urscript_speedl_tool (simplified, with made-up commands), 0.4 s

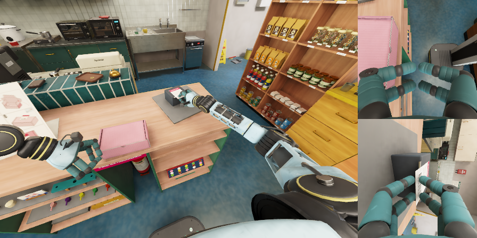R 25 436 632, -52 34 78, -19 -94 29, 6, tips 19 -12 131, 19 11 131, -19 11 131, -19 -11 131. L -278 403 194, 55 82 17, 30 0 -95, 2, tips 19 9 109, 19 -9 109, -19 -10 109, -19 9 109. Base. Head -20 45. Camera 1386, 0 71 70, 100 0 0

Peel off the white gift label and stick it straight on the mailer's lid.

right: speedl(in_tool([0.000, 0.000, -0.001, 0.00, 0.00, 0.00]), a=5)
right: rq_move(254)
right: set_thumb([0.000, 0.012, 0.000])
right: set_index([0.000, -0.011, 0.000])
right: set_middle([0.000, -0.006, 0.000])
right: set_ring([0.000, 0.010, 0.000])
left: speedl(in_tool([0.000, 0.000, 0.000, 0.00, 0.00, 0.00]), a=5)
left: rq_move(249)
left: set_thumb([0.000, 0.000, 0.000])
left: set_index([0.000, 0.000, 0.000])
left: set_middle([0.000, 0.000, 0.000])
left: set_ring([0.000, 0.000, 0.000])
set_base([0.000, 0.000, 0.000])
set_head([0.00, 0.00])
